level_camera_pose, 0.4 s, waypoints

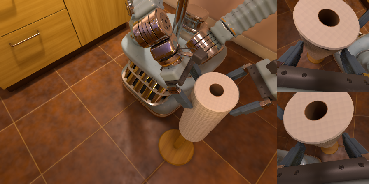R 162 421 260, 58 75 -31, -49 3 -87, 94. L 263 416 239, -65 76 -3, -7 -1 100, 94. Camera 1018, 0 85 52, 100 0 0
R541605315558575469451503413094 L566604310435576497493499600094

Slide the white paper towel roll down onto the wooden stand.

R545605315560574470453503412094 L567604310435576498493497600094
